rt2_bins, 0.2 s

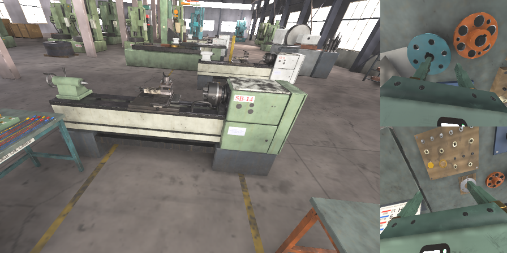R 419 -220 295, 0 0 -100, -1 100 0, 110. L 535 201 60, 0 0 -100, -28 -96 0, 58. Base. Camera -1295 -206 863, 6 -84 -54, -99 -11 6

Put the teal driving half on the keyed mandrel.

0 128 128 128 128 128 128 0 128 128 127 128 128 128 120 128 128 128
